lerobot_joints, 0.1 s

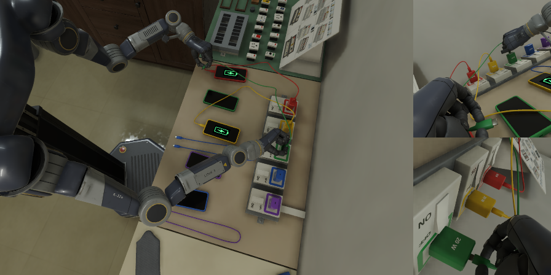R joints 20 52 -64 46 -8 -9 -26, 785 -159 103, 87 -40 -30, 40 91 -4, 0, tips 17 36 105, 19 57 106, 6 45 63, -10 43 56, -22 42 51. L joints 57 31 -37 71 85 -78 -60, 533 260 91, 18 -55 -81, -71 50 -50, 1, tips 16 -35 106, 19 -56 108, 7 -45 62, -10 -43 56, -22 -42 51. Torso joints 577. Base. Camera 466 -386 920, 2 36 -93, 99 -15 -4
{"right_j1.pos": 19.8, "right_j2.pos": 51.9, "right_j3.pos": -64.0, "right_j4.pos": 46.3, "right_j5.pos": -7.9, "right_j6.pos": -8.8, "right_j7.pos": -25.7, "right_grip.pos": 0, "right_thumb_x.pos": 17.2, "right_thumb_y.pos": 36.3, "right_thumb_z.pos": 105.2, "right_index_x.pos": 18.7, "right_index_y.pos": 56.6, "right_index_z.pos": 106.4, "right_middle_x.pos": 6.5, "right_middle_y.pos": 45.1, "right_middle_z.pos": 62.5, "right_ring_x.pos": -10.2, "right_ring_y.pos": 43.1, "right_ring_z.pos": 55.9, "right_little_x.pos": -21.9, "right_little_y.pos": 41.6, "right_little_z.pos": 50.7, "left_j1.pos": 57.0, "left_j2.pos": 30.8, "left_j3.pos": -37.0, "left_j4.pos": 70.5, "left_j5.pos": 85.5, "left_j6.pos": -77.5, "left_j7.pos": -60.5, "left_grip.pos": 1, "left_thumb_x.pos": 15.6, "left_thumb_y.pos": -35.2, "left_thumb_z.pos": 106.0, "left_index_x.pos": 18.6, "left_index_y.pos": -56.5, "left_index_z.pos": 107.6, "left_middle_x.pos": 6.6, "left_middle_y.pos": -45.2, "left_middle_z.pos": 62.4, "left_ring_x.pos": -10.4, "left_ring_y.pos": -42.9, "left_ring_z.pos": 55.8, "left_little_x.pos": -22.1, "left_little_y.pos": -42.0, "left_little_z.pos": 50.9, "t1.pos": 577.5, "forward.pos": 0.0, "left.pos": 0.0, "turn_left.pos": 0.0}

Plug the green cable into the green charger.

{"right_j1.pos": 19.7, "right_j2.pos": 52.0, "right_j3.pos": -64.3, "right_j4.pos": 45.3, "right_j5.pos": -7.4, "right_j6.pos": -8.2, "right_j7.pos": -25.4, "right_grip.pos": 0, "right_thumb_x.pos": 21.4, "right_thumb_y.pos": 57.0, "right_thumb_z.pos": 92.3, "right_index_x.pos": 23.7, "right_index_y.pos": 36.7, "right_index_z.pos": 92.5, "right_middle_x.pos": 6.5, "right_middle_y.pos": 45.1, "right_middle_z.pos": 62.7, "right_ring_x.pos": -10.3, "right_ring_y.pos": 43.2, "right_ring_z.pos": 55.9, "right_little_x.pos": -21.4, "right_little_y.pos": 41.6, "right_little_z.pos": 50.8, "left_j1.pos": 56.9, "left_j2.pos": 30.8, "left_j3.pos": -37.0, "left_j4.pos": 70.5, "left_j5.pos": 85.5, "left_j6.pos": -77.5, "left_j7.pos": -60.4, "left_grip.pos": 0, "left_thumb_x.pos": 18.6, "left_thumb_y.pos": -46.2, "left_thumb_z.pos": 100.0, "left_index_x.pos": 20.6, "left_index_y.pos": -45.4, "left_index_z.pos": 101.5, "left_middle_x.pos": 6.7, "left_middle_y.pos": -44.4, "left_middle_z.pos": 62.9, "left_ring_x.pos": -10.6, "left_ring_y.pos": -43.2, "left_ring_z.pos": 55.7, "left_little_x.pos": -21.6, "left_little_y.pos": -41.9, "left_little_z.pos": 50.8, "t1.pos": 577.2, "forward.pos": 0.0, "left.pos": 0.0, "turn_left.pos": 0.0}
